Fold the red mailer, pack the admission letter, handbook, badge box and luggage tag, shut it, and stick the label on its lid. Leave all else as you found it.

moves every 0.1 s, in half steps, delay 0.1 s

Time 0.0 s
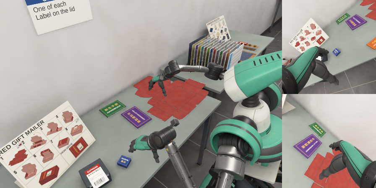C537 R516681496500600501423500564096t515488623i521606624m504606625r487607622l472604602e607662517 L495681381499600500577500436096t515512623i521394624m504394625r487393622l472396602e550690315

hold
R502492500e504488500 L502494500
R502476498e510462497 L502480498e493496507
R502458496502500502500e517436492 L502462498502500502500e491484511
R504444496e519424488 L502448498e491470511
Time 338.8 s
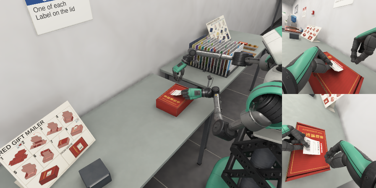C537 R558697551503600501404503471000t516541623i524550625m506549625r490541561l478541555e661660548 L562708528441548565581534548000t507458624i517454624m506457574r490460566l479461559e599699426

R471546467
R473542471
R482540478
R493536489
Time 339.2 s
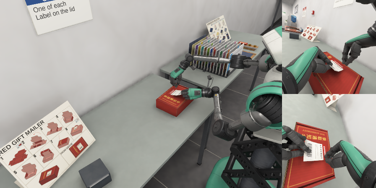C537 R552706545503600501404503471000t516541623i524550625m506549625r490541561l478541555e657663545 L562708528441548565581534548000t507458624i517454624m506457574r490460566l479461559e599699426

R498530498
R500526500e500502498
R500522500
R502514500
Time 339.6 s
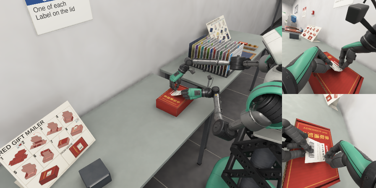C537 R552712544503600501404503471000t516541623i524550625m506549625r490541561l478541555e656665543 L562708528441548565581534548000t507458624i517454624m506457574r490460566l479461559e599699426

R502512500
hold
R502502500
R502494498
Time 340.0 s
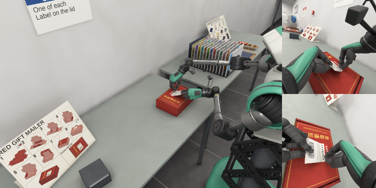C537 R552712544502600501404502471000t515541624i523549625m506549625r490541561l478541555e656665543 L562708528441548565581534548000t508458624i517454624m506457574r490460566l479461559e599699426

R491486489
R480482478
R471490467
R471500467
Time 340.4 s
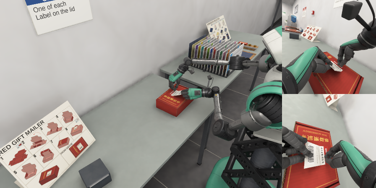C537 R549710542503600501404503471000t515541623i524550625m506549625r490541561l478541555e655664543 L562708528441548565581534548000t508458624i517454624m506457574r490460566l479461559e599699426

R480510478
R493516491
R500518500
R502514500
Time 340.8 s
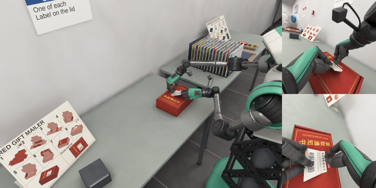C537 R546712538503600501404503471000t515541623i523550625m506549625r490541561l478541555e651664540 L562708528441548565581534548000t508458624i517454624m506457574r490460566l479461559e599699426

Rt500504500
hold
R502504502t500504499
R504492500t501509497i499497499m500497499
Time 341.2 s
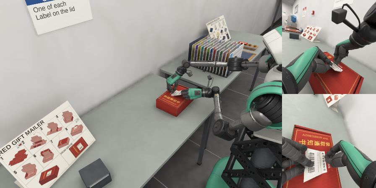C537 R546712538502600501404502471000t515541624i523549625m506549625r490541561l478541555e651665540 L562708528441548565581534548000t508458624i517453624m506457574r490460566l479461559e599699426

R511482493500500498500t502520491i497491496m499492495
R517472486t504530484i496485492m498486491r500501498l500500499
R524482480l500501498
R524498478i497484492r500501497
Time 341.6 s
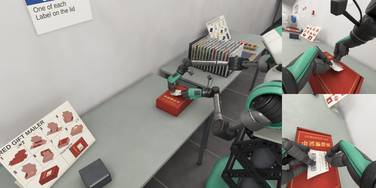C537 R548709536503600501404503471000t515545623i521551625m506547624r490541559l478541554e653664541 L562708528441548565581534548000t508458624i517453624m506457574r490460566l479461559e599699426

R515516487t504527486i499482492l500501498
R505526494r500501498
R500526500t503525486i495485493m498488493l500500499
R500520498t501518491i496490496m498492496r499501498l500501498 Lt509480493i504517492m500500497r500500497l500500497
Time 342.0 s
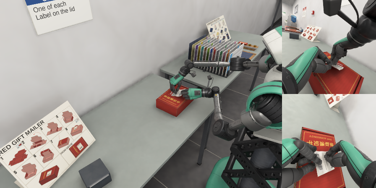C537 R551711534503600501404503471000t516546622i524549625m506547624r490542557l478542552e656666543 L562708528441548565581534548000t508460624i517452625m506457574r490460566l479461559e599699426

R502518500t503525486i497485493m498489493 Ll501500497
R504516502i498483492m500489493l500500499 Li503517492m500500497r500500497
R504508502 Lt508480493m500500497r500500497l501499498
R506498503 Lm500500497l501500498
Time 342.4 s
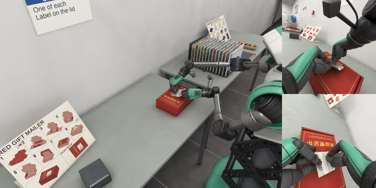C537 R551712534502600501404502471000t515547622i519553626m506547624r490543555l477543550e656666542 L562708528441548565581534548000t508459624i518454624m506457571r490460562l479461556e599699426

R513488507 Lm500500497r500500497l500500498
R523484516l501500501 Lm500500497l500500498
R526488523e524492518 Lm500500497r500499497l500500498
R524500520e525494516 Lt507500501i499495502m500499499r500498499l500499499
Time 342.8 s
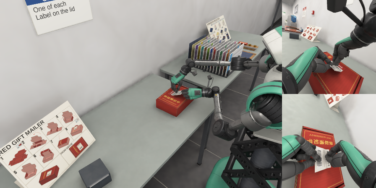C537 R554709536503600501404503471000t515547622i521552626m506547624r489543555l478542551e658666544 L562708528441548565581534548000t508456623i518455623m506457567r490460559l479460553e599699426

R515512513 Li498493502m500500503r500499503l500500503
R506520505
R502524498t503521489i498484493m499491494r500501499l500500499 Lt509486495i501510496m500500501r499500501l500500501
R502526498t502513494i500489496m499495497r500501498l500501498 Lt510482494i503515494m500499498r499500498l500499498
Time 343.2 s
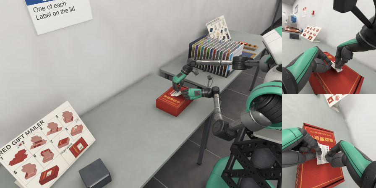C537 R556711538503600501404503471000t515547622i521551626m506547624r489543555l478542551e661666546 L562708527441548565581534548000t507459624i517451625m506457569r490459561l479460556e599699426

R502528500t500504497i502494498m499499499 Lt509484495i502512495m500500497
R504530498t499496500i504498500m499503502r500501499 Lt509499501i499494502m500500499r501500500l501500500
R506528497i501500500r500499502l501499502 L498496500500500500500t510499501m500500504r500501503l501501503
Rm500503502r500499504l501498503 Lm500500506r500501505l500501504
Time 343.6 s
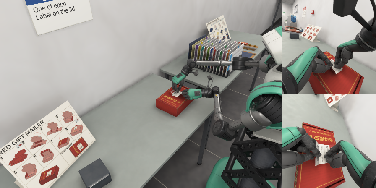C537 R555712538502600500404502471000t515543622i524549625m505547624r490544554l477543549e661666545 L562709528441548565581534548000t503460624i518455624m506456567r490459560l479460554e599700426

Rm500503501r500498504l501498504 Lm500500505l500501504
Rt499499500i501502501r500499503l501498503 Lt511491499i501504499m500500503r500500503
Rr500499502l501499502 Lt511487497i501508497m500500499r500499500l501500500
Lt511488498i501507498m500500498r500500498l500499498
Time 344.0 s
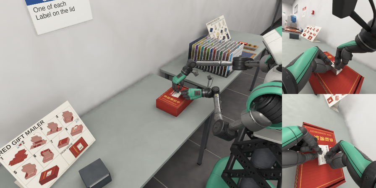C537 R556712538502600500404502471000t514541622i524549625m505550625r490542559l478540553e661666545 L562708527441548565581534548000t505461625i517450625m506456573r490460565l479461559e599699426

Rr500500501l500500501 Lt511487497i501507498r500500498l500500498
Lt510494499i500500499
Lt509507500i498484502m500500502r500500502l500500502
Rm500499500 Lt508516500i498478501m500500503
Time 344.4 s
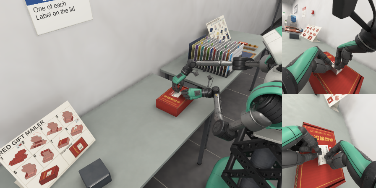C537 R556712538502600500404502471000t514541622i524548625m505550625r490542560l478540555e661666545 L562708527441548565581534548000t505461624i517451624m506456571r490459563l478461557e599700426

Lt508518500i498479500m500500503r500500502
Lt509513499i499488499r500500502l501500501
Lt510509499i500495500
Rt502507498i501502501m500498499r500500501 Li500499500
